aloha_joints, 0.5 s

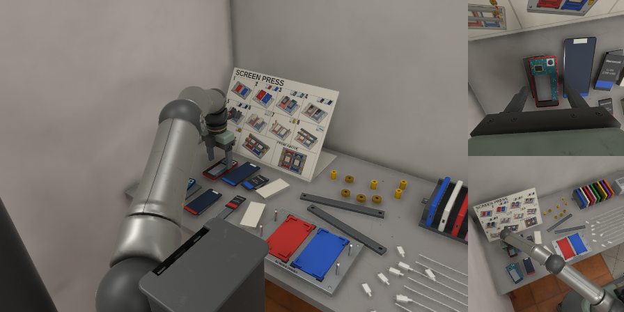R joints 58 69 -3 45 3 66 35, 407 -611 43, -1 0 -100, -100 8 1, 74. Torso joints 526. Camera -318 177 757, 54 -64 -55, -79 -62 -5
[1.009, 1.206, -0.050, 0.780, 0.045, 1.159, 0.605, 0.67, 0.526]

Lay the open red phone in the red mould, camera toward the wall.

[0.995, 1.269, -0.064, 0.705, 0.029, 1.194, 0.611, 0.60, 0.526]
